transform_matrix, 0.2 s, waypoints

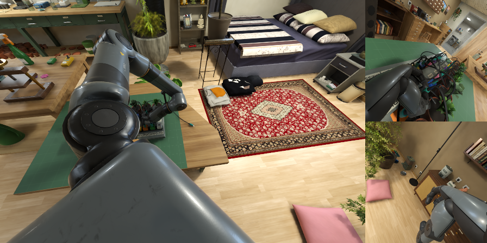R 389 -340 297, -1 0 -100, -20 -98 0, 28, tips 17 16 108, 27 77 109, 6 44 75, -13 40 67. L 291 521 74, -12 90 -41, 93 25 27, 0, tips 16 -37 107, 25 -57 110, 6 -45 64, -14 -43 57. Base. Head 43 54. Camera 101 47 625, 43 40 -81, 68 -73 0
right matrix: 0.980 -0.201 -0.008 0.389 -0.201 -0.980 0.002 -0.340 -0.008 -0.001 -1.000 0.297; gripper: 0.028; thumb: 0.017 0.016 0.108; index: 0.027 0.077 0.109; middle: 0.006 0.044 0.075; ring: -0.013 0.040 0.067
left matrix: -0.345 0.931 -0.120 0.291 0.351 0.246 0.904 0.521 0.871 0.269 -0.411 0.074; gripper: 0.000; thumb: 0.016 -0.037 0.107; index: 0.025 -0.057 0.110; middle: 0.006 -0.045 0.064; ring: -0.014 -0.043 0.057
base: 0.000 0.000 0.000
head: 0.752 0.951

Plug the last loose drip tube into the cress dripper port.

right matrix: 0.980 -0.201 -0.010 0.391 -0.201 -0.980 0.005 -0.338 -0.011 -0.003 -1.000 0.297; gripper: 0.027; index: 0.026 0.077 0.108
left matrix: -0.338 0.932 -0.128 0.294 0.344 0.249 0.905 0.520 0.876 0.262 -0.405 0.067; thumb: 0.020 -0.054 0.098; index: 0.023 -0.039 0.097; ring: -0.013 -0.043 0.056
